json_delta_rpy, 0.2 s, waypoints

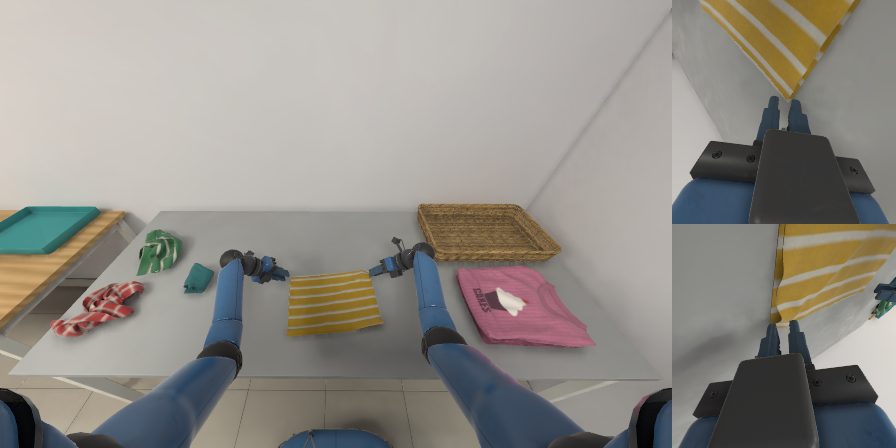R 658 -156 846, 19 64 -75, -41 74 53, 16. L 644 208 845, 27 -61 -75, -33 67 -66, 16. Base. Head 0 42. Camera 114 0 1601, 74 0 -67, 0 -100 0

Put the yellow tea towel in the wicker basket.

{"right": {"position": {"x": -1.3, "y": -17.4, "z": 21.3}, "rotation": {"roll": 0.0, "pitch": 0.1, "yaw": 0.0}}, "left": {"position": {"x": -1.6, "y": 17.8, "z": 22.0}}, "base": {"forward": 0.0, "left": 0.1, "turn_left": 0.0}, "head": {"pan": 0.0, "tilt": 0.1}}
